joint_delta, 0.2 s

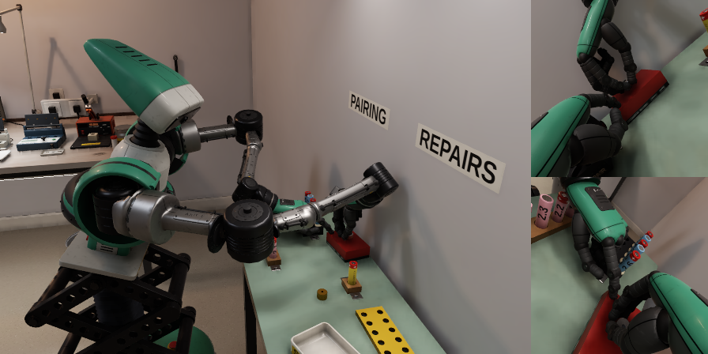R joints 105 27 -79 58 119 -88 -76, 619 -94 852, -1 0 -100, -30 95 1, 4, tips 19 39 122, 22 53 123, 6 63 125, -10 41 57, -22 41 51. L joints 114 21 -107 120 27 -87 107, 534 -43 814, 40 -3 -91, -91 3 -40, 0, tips 33 -78 95, 30 -111 121, 5 -40 64, -10 -38 59, -22 -38 54. Torso joints 117. Base. Camera 368 -998 1402, 5 92 -39, 100 -5 -1

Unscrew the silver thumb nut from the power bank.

R505495499493497497501496t498506498i500500500m500492497r500501499l500500500 L497501500496511504494500t500500500i498512504m500499500r500500500l500500500 B500500500
